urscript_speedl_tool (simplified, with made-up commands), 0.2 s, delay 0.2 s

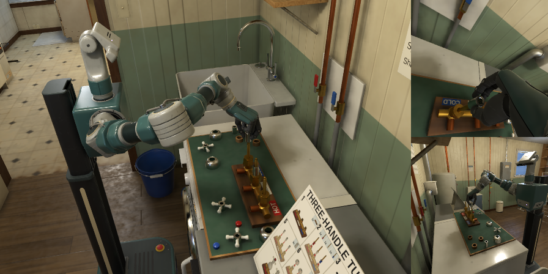R 108 699 1057, 4 100 -1, 96 -4 -27, 13, tips 15 31 124, 25 60 126, 6 60 125, -10 43 56, -22 41 51. Base. Camera 903, -4 55 83, 100 6 0

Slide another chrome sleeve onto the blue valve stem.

speedl(in_tool([0.000, -0.004, 0.107, 0.00, 0.00, 0.00]), a=5)
rq_move(254)
set_thumb([0.000, 0.000, 0.000])
set_index([0.000, 0.000, 0.000])
set_middle([0.000, 0.000, 0.000])
set_ring([0.000, 0.000, 0.000])
set_little([0.000, 0.000, 0.000])
set_base([0.000, 0.000, 0.00])
